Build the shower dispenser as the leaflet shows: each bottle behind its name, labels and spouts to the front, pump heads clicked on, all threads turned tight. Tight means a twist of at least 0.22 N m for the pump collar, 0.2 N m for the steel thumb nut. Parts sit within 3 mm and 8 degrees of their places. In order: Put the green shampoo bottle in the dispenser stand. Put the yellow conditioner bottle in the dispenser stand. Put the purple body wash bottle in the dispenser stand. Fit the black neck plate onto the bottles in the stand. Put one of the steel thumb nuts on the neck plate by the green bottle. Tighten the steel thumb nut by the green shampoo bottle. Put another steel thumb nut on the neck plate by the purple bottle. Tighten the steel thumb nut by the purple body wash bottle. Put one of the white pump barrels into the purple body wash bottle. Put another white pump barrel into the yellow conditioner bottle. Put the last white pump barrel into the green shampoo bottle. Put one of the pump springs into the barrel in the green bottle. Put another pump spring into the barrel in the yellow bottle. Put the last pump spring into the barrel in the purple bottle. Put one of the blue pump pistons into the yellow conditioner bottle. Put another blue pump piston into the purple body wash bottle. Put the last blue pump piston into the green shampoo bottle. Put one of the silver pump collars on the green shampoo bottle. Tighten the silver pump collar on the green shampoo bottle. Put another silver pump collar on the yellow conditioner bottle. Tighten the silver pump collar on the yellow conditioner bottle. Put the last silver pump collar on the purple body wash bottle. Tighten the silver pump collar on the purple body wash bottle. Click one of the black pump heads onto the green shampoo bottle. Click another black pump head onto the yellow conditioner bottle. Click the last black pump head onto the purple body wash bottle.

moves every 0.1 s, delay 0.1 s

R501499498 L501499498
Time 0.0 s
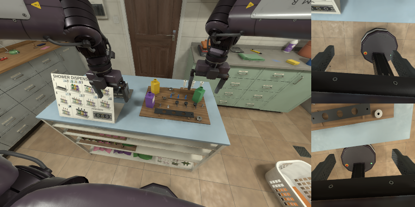C547 R553580344500600500598500479110e579504271 L454581331500600500598500479110e403501275 E512546

R501498498 L501497499
R501493499e498495503 L500492499e502493503
R501486499e498487503 L500486498e502486503
R500480498e498482502 L501480498e502480502
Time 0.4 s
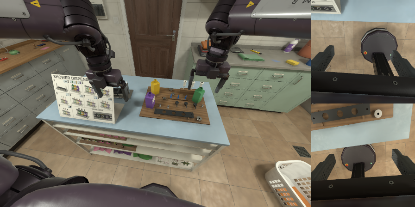C547 R553579344500600500598500479110e578504271 L454581331500600500598500479110e403501274 E512546

R500476497e497480502 L501476498e503478501
R501474498e496479502 L500474498e504477501
R501476498e496480502 L500476498e503478502
R501479498e497481502 L501478499e503479503
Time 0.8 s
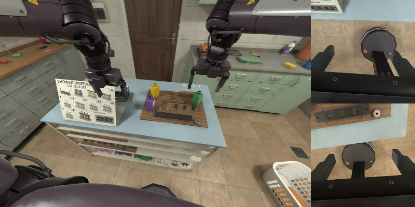C547 R553578344500600500598500480110e578504271 L454579331500600500598500479110e403501274 E512546

R500480499e498482503 L501479499e503479503
R500480499e498482503 L501480499e502479503
R501480498e498481502 L501480498e502479503
R501479498e498481502 L501479498e502480503
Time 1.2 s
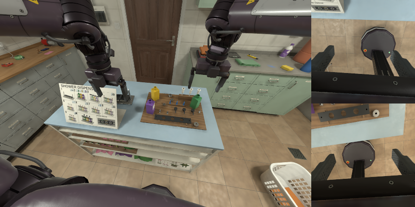C547 R553578344500600500598500480110e578503271 L454580331500600500598500479110e404500274 E512546

R501480498e498482503 L501480498e502480503
R501480498e498482503 L501480498e502480503
R501480498e498481502 L500479498e503479503
R501481498e499482503 L500481499e502480503
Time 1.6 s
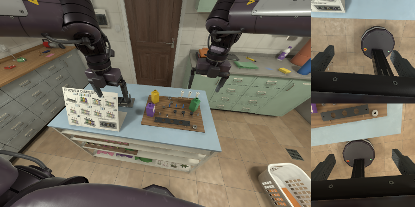C547 R553578344500600500598500480110e578504271 L454580331500600500598500479110e403501274 E512546

R501486498e500484504 L501485499e501481505
R500492498e500490504 L501492498e501488505
Re498498503
hold
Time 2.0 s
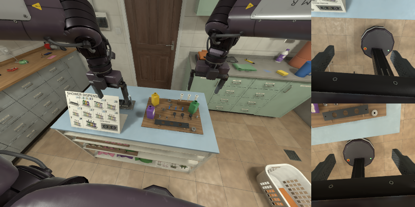C547 R553580344500600500598500479110e579504271 L454582331500600500598500479110e403501275 E512546

R501499499
hold
hold
B502502501
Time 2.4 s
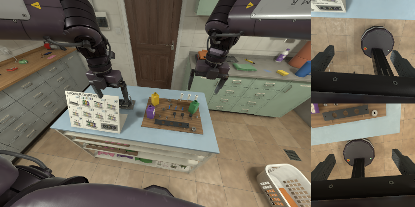C547 R553580344500600500598500479110e579504271 L454581331500600500598500479110e403501274 E512546

B508508506
B517516512
B525523517
B532530522
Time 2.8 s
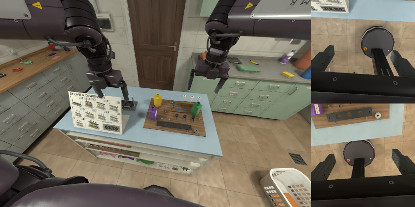C546 R553580345500600500598501480110e576504275 L453581333500600500598500479110e402501278 E512546

B537536526
B540539528
B541539528
B540538527
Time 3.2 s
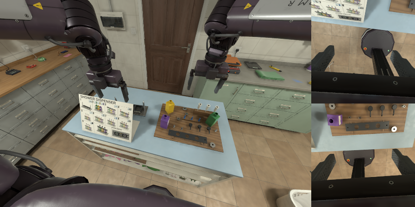C547 R553580344500600499598500479110e579504270 L454582331500600499598500479110e403501274 E512546

B537536526
B532531523
B526525518
B519518513
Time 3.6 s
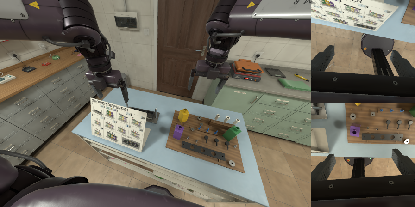C547 R554580343500600500598500479110e581503268 L454582331501600500598499479110e405501272 E512546

B511510508
hold
hold
hold
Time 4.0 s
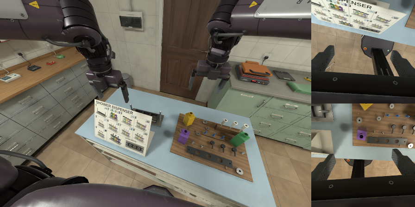C547 R554580343500600500598500480110e581503269 L455581330500600500598500479110e404500273 E512546

hold
hold
hold
hold
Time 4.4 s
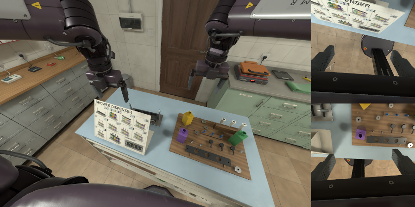C547 R553580344500600500598500480110e578504272 L454581332500600500598500479110e403501275 E512546

hold
hold
hold
L501499498 E493501
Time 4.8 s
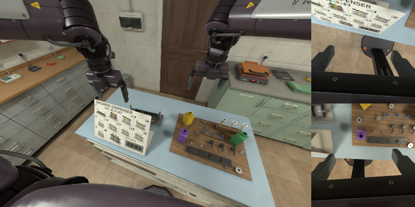C547 R553580344500600500598500479110e579504271 L454581331500600500598500479110e403501275 E512546

E470506
E439512
E412517
E403518
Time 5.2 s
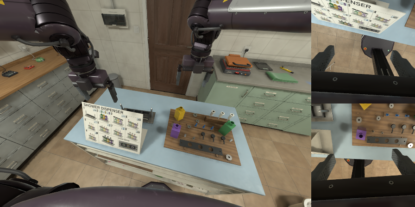C549 R528579353500600500600500501110e568503287 L433581320500600500600500500110e396500254 E500549

E416516
E446510
hold
R501500499
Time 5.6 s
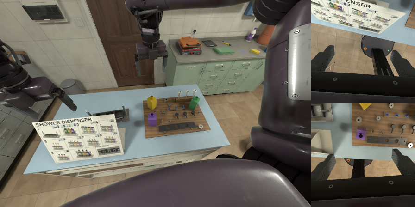C552 R493578357500600500596500528110e549502305 L411579298500600500596500528110e393499224 E484552

hold
hold
hold
hold
R512508502500492500496 L493499491
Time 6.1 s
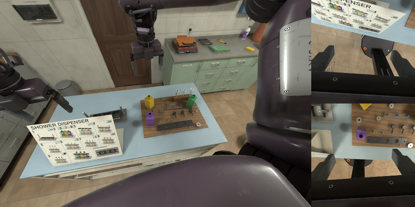C552 R490578357500600500595500530110e548502306 L410580297500600500595500530110e394499222 E483552

R523518507500483500489 L482499483
R534528511500476500500 L474499477e496503479
R542534514500470500481 L469499472e502499474
R545537515500468501500e528520513 L468499470e507496473
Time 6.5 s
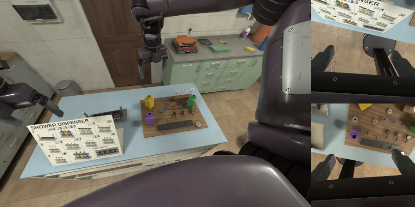C552 R501588361501600500583500556109e557505308 L400580289501600500595499530110e392500212 E483552

R546537516500467501482e530527516 L467499470e506498475
R546537516500467500500e528529514 L467499471e508497479
R544537516501467500492e526530512 L466499471e511495481
R544538516501466500500e524530510 L465498470e509497483
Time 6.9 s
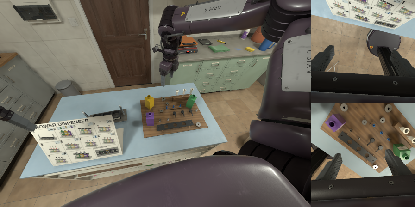C552 R520604369500600499545501589077e571517314 L385580277501600500595499530110e395500200 E483552

R545537516501466500493e521530508 L465498470e505500486
R544537515500467500500e519532507 L466499471e504501489
R544537515500467500493e516532506 L469499473e504500492
R544537516501466500500e514532505 L476499478
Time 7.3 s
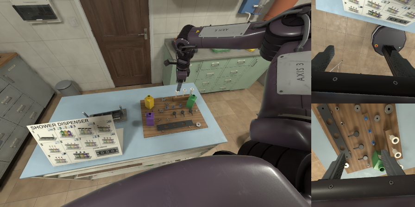C552 R537619375500600499501501600069e579527317 L371579266501600500595499530110e397501194 E483552

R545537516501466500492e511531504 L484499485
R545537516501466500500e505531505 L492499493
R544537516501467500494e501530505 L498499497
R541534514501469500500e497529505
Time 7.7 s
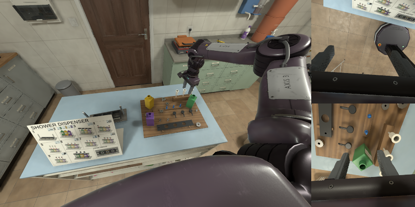C552 R559638384500600499446500584048e584544319 L363579259501600500595499530110e398500192 E483552

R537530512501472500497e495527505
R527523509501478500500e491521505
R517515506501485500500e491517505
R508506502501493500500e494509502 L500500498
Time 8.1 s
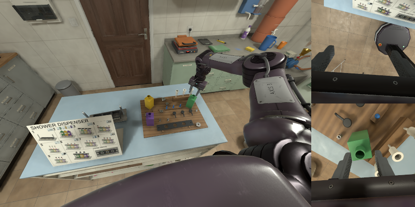C552 R573651389500600500419500558045e582553320 L363579259500600500595500530110e398500191 E483552

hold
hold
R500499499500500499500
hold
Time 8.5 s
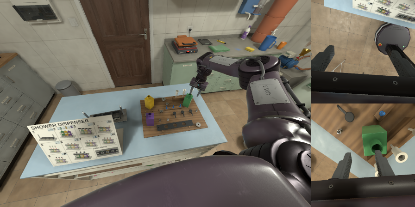C552 R575652390500600500417500555045e582554320 L363580259500600500595500530110e398501191 E483552

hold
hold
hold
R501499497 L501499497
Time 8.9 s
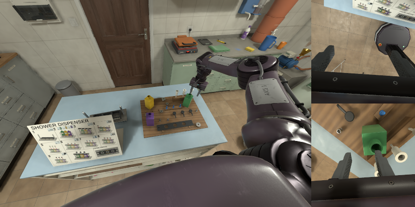C552 R575652390500600500417500555045e582554320 L363580259500600500595500530110e398501191 E483552

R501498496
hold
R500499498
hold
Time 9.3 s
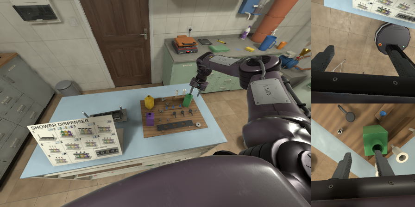C552 R575652389500600500417500555045e583554320 L364580259500600500595500530110e398501191 E483552

hold
R498499499500509500500
R497499499500521500500
R495499500500531501500
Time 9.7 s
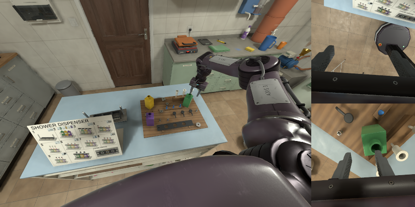C552 R574652389500600500426500567045e582554320 L364580259500600500595500530110e398501191 E483552

R494499501500538501500
R494499501500541500500
R494499501500543500500
R493499501500543500500
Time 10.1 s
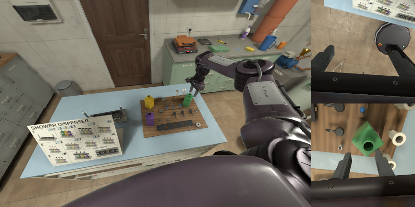C552 R572652391500600500471500596045e581557320 L364580259500600500595500530110e398501191 E483552

R493499501500542500500
R494500501500539500500
R495499500500535500500
R496499499500527500500
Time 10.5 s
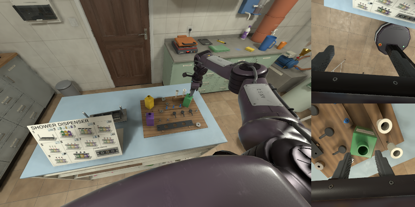C552 R569652392500600500532500595045e578560321 L364580259500600500595500530110e398501191 E483552

R497499499500518500500 L501499498
R499499499500509500500
R500499498
hold
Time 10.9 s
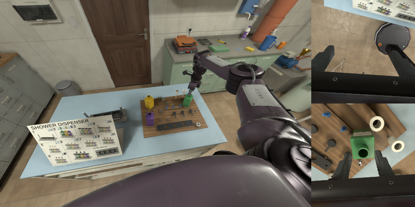C552 R568652392500600500553500585045e577562322 L364580259500600500595500530110e398501191 E483552

hold
R501508498
R501517498
R501519498
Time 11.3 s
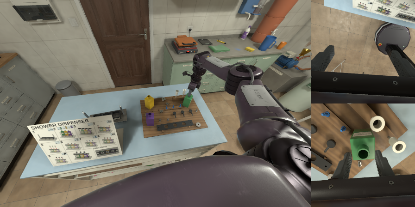C552 R568656392500600500553500585045e575564322 L364580259500600500595500530110e398501191 E483552

R501516498500501500460
R500509498500501500460
R500502497500501500460
hold
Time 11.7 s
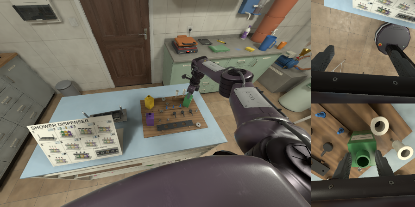C552 R568661392500600500554500584036e573566322 L364580259500600500595500530110e398501191 E483552

R501498498500500500470
R500499498
hold
hold
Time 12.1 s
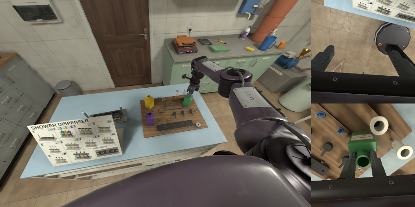C552 R568661392500600500554500584026e572567322 L364580259500600500595500530110e398501191 E483552

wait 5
R500498497
hold
hold
hold
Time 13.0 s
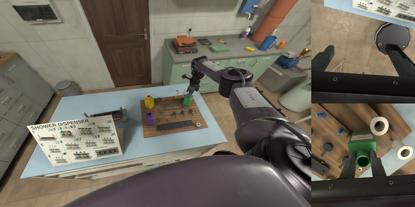C552 R568660392500600500554500584026e572566322 L364580259500600500595500530110e398501191 E483552

R501497497
R501494497
R500490497
R500487497
R500480497
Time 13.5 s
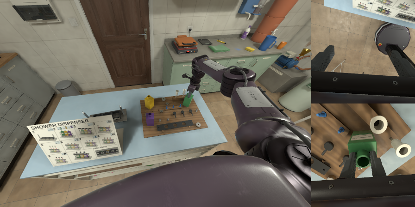C552 R568658392500600500554500584026e574565322 L364580259500600500595500530110e398501191 E483552

R500470498e507482499
R500457498e508471501
R501447498e506464499 Le499499504
R501446497e500464499
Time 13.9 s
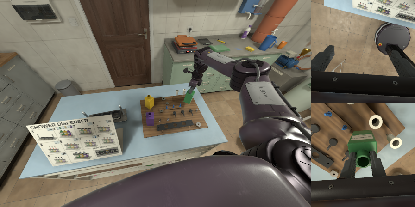C552 R568644392500600500554500584026e579555321 L364578259500600500595500530110e398500191 E483552

R500452498e496467499
R500465498e494475499
R500476498
R500488498
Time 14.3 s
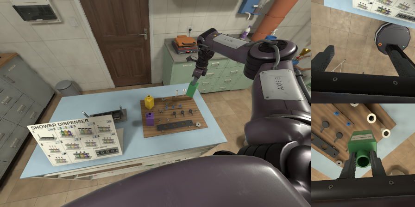C552 R568625392500600500554500584026e581542320 L364579259500600500595500530110e398500191 E483552

hold
hold
hold
hold
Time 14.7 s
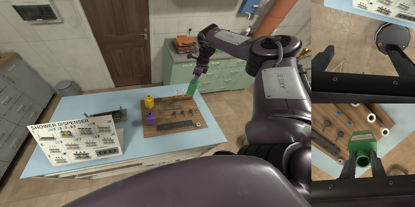C552 R568622392500600500554500584026e580540320 L364579259500600500595500530110e398500191 E483552

hold
B501502501
B502509503
B504519505
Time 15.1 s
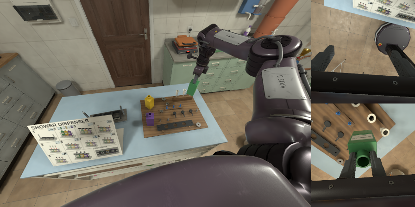C552 R568622392499600500554501584026e579540320 L363579259500600500595500530110e397500191 E483552

B506529507
B508537510
B509544512
B510550514
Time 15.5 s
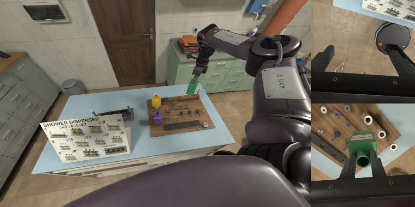C552 R567622392500600500554501584026e582540319 L363579259500600500595500530110e399500192 E483552

R501499498 B510554515
B511557515
B511557515
B511555515
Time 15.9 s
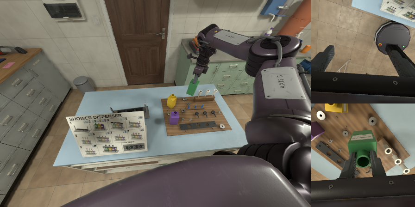C552 R568622392500600500554500584026e584540320 L364579259500600500595500530110e401500192 E483552

B511553515
B510549513
B509543511
B507535510
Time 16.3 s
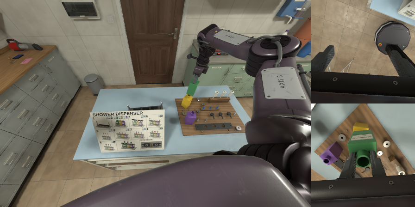C552 R568622392500600500554500584026e582540320 L364580259501600500595499530110e400500191 E483552

B505526508
B503517505
B502508502
hold
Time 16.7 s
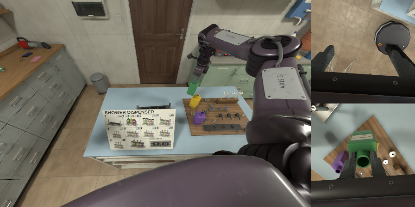C552 R569622392500600500554500584026e583540320 L365580259501600500595500530110e401500191 E483552

hold
hold
hold
hold
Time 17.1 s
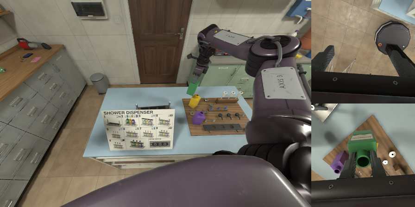C552 R568622392500600500554501584026e579540319 L363579259500600500595500530110e397500191 E483552

hold
hold
hold
hold
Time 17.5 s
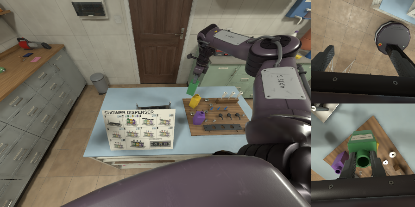C552 R568622392500600500554500584026e580540320 L364580259500600500595500530110e399500191 E483552

R488500495500491500500
R472499491500480500500
R457498488500470500500
R447499486500463500500
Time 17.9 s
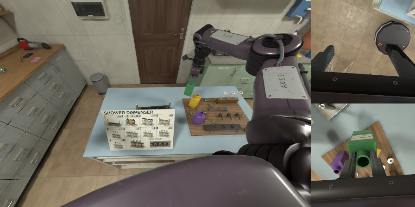C552 R559622390500600500536500593026e579539319 L364579259500600500595500530110e398500191 E483552

R442500485500460500500
R442499485500460501500e477491505
R443499484500460501500
R444500484500460500500
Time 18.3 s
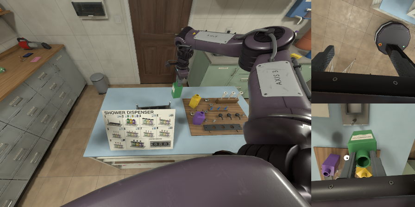C552 R534622384500600500475500597026e573536321 L364580259500600500595500530110e398500191 E483552

R444502485500460501500
R445506485500460501500
R449517486501463500500
R453528487501466500500
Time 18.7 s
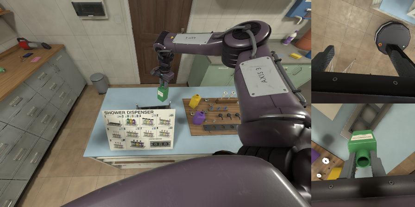C552 R507626377501600500420500559026e556535324 L364580259500600500595500530110e399500191 E483552

R456535489500468501500e459514502
R458537489500469501500e459522501
R461534490501471501500e462526499
R466530491501475501500e464526496
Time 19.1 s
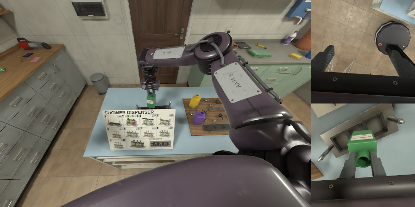C552 R489641373500600500402500520026e543541325 L364580259500600500595500530110e399500191 E483552

R475522492500481500500e470523496
R484515494500487500500e477518494
R493507497
R500500499501499501500
